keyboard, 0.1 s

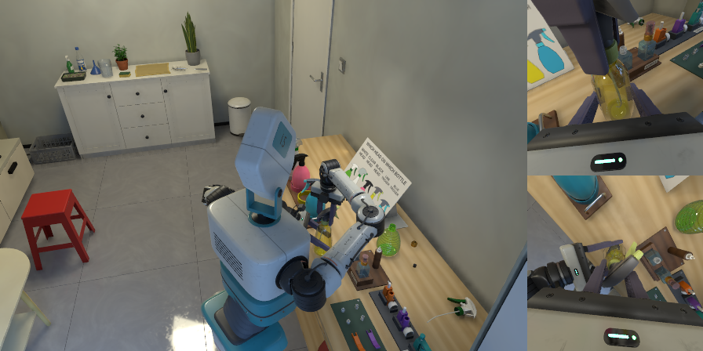R 237 1054 1185, 0 100 -1, 84 0 -54, 40. L 253 1170 1180, 81 56 -20, -25 0 -97, 69. Base. Camera 1239, -1 57 82, 100 2 0

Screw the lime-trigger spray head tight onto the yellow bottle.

R> q12 x1 L> x5
